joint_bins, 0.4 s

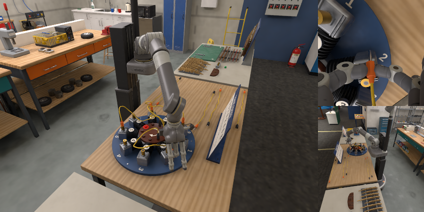R joints 59 67 0 53 -19 71 -18, 438 -626 932, 1 0 -100, 48 -88 0, 9, tips 0 -18 157, 30 105 172, 0 15 161, -30 96 176. Torso joints 869. Base. Camera 570 -1275 1644, -25 79 -56, 96 29 0

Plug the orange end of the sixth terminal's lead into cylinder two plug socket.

125 126 126 129 127 130 130 0 128 138 121 128 127 129 128 114 113 128 125 130 128 128 128 128
